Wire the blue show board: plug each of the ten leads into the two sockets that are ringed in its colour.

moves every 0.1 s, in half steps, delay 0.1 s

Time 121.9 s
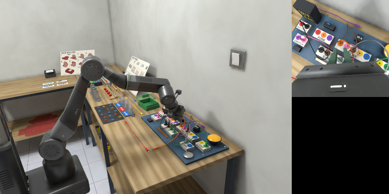C522 R534637510529586542583500444020e431550480

R447434440458512532500
R452466449451518539500
R458494456446522544500
R461508461445524546500
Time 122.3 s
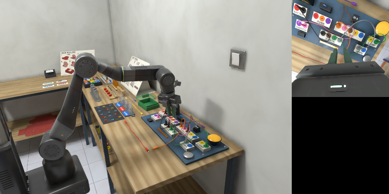C522 R524628498507599508575500434020e430550483

R462524465449520546500
R465536470453518547500
R472548476460514545500
R479558483465508538500
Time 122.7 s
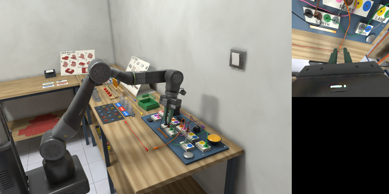C522 R517635492473593476566500425020e443561491

R484554488473504529500
R489544494481502523500
R493528496489500514500
hold
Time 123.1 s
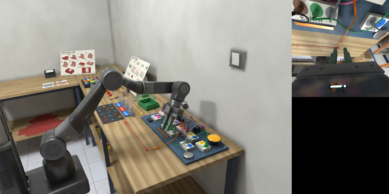C522 R515645490457583464565500424020e452572496

R496500499
R498498500500500500500
hold
R498500500
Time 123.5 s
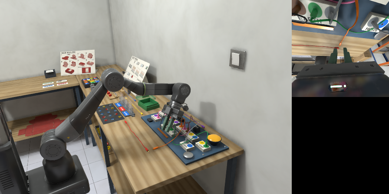C522 R515645490457582463565500424020e453572496

R488512489500510502500
R473530474497526505500
R465544464494534509500
R462548465494532511500
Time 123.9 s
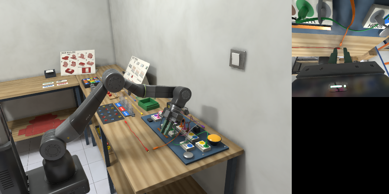C522 R510651485449580469552500415020e454573493

R465546472494524511500
R468542479494514511500
R473536484494508511500
R478530489496506509500
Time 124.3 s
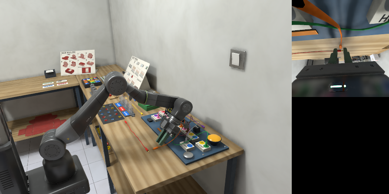C522 R504660481439574472541500409020e457576490

R483522492496504507500
R487516493
R491510496500500502500
hold
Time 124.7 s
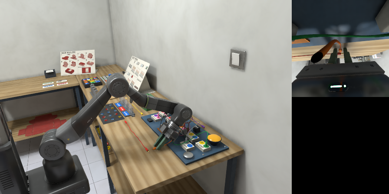C522 R502664479435571472540500408020e459577490

hold
R494504499500500500481
hold
hold
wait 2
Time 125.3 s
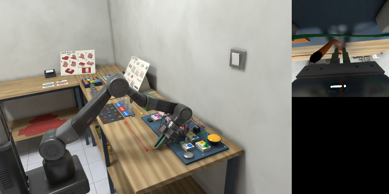C522 R502664479435571472539500408010e459577490

hold
R496500501500500498500
R499486506505500487500
R503466515512502474500
R507444534517504457500
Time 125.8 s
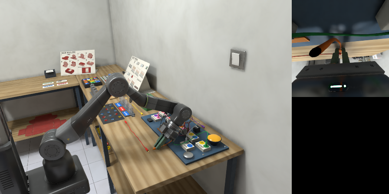C522 R502662480440575474539500408010e454572489

R509436553522506445500
R513436574523508440500
R517440592523510440500
R521444605521512439500
